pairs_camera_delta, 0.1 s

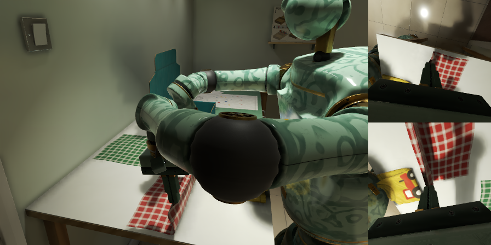R 28 103 783, 15 93 34, -96 5 29, 2. L -24 177 592, 16 93 32, -95 6 31, 1. Base. Camera 1266, 0 -93 -37

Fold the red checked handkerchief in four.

R: position x=-22 y=+4 z=+9 rotation rx=-1.2 ry=+1.5 rz=-3.8 grip=-2 | L: position x=-22 y=+4 z=+8 rotation rx=-1.2 ry=+1.5 rz=-3.8 grip=-1 | base forward=+0 left=+0 turn_left=+0.0
